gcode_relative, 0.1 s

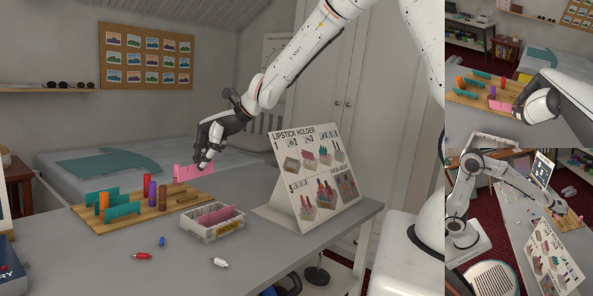R 699 -136 151, 13 35 -93, 93 -37 -1, 0, tips 21 56 176, 23 75 178, 9 62 90, -14 59 81, -31 59 73. Base. Camera 182 628 432, 49 -84 -24, -86 -51 7

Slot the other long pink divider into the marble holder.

G91 G1 X-19.2 Y11.2 Z-2.8 A-0.7 B-0.4 C0.0 S0.0
